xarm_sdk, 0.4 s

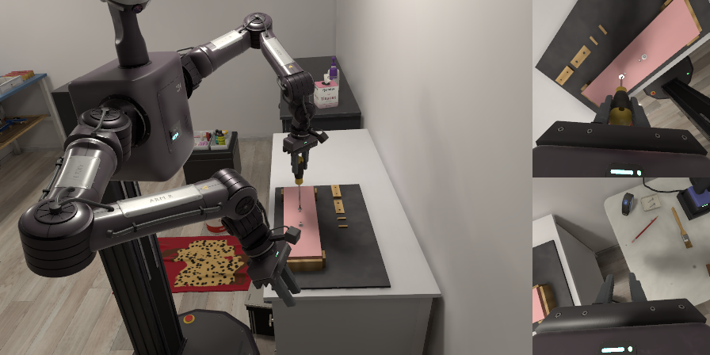R 455 -306 223, 45 -7 -89, -17 -99 0, 26. L 416 245 225, -7 6 -100, -65 -76 0, 31. Base. Camera 551 -907 863, -18 85 -50, 98 17 -7
right.set_servo_cartesian([454.6, -305.9, 222.8, -179.9, -26.9, -9.7])
right.set_gripper_position(202)
left.set_servo_cartesian([416.1, 245.2, 224.8, -179.8, 5.1, -40.4])
left.set_gripper_position(242)
base.move(0.0, 0.0, 0.0)

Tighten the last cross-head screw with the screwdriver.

right.set_servo_cartesian([455.0, -305.7, 222.7, -179.9, -26.9, -9.7])
left.set_servo_cartesian([413.0, 244.2, 219.4, -180.2, 4.7, -65.7])
left.set_gripper_position(3)
base.move(-0.1, 0.1, 0.0)
